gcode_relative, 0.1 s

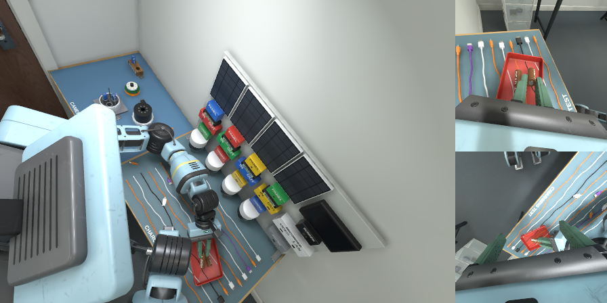R 430 -46 249, 0 0 -100, 0 100 0, 110. L 580 -33 83, 14 -74 -66, -98 -19 -1, 17. Base. Camera 385 -59 940, 29 45 -84, 95 -2 32

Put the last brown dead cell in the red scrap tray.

T2 G91 G1 X1.5 Y-2.4 Z-6.7 A0.0 B0.0 C0.0 S6.6
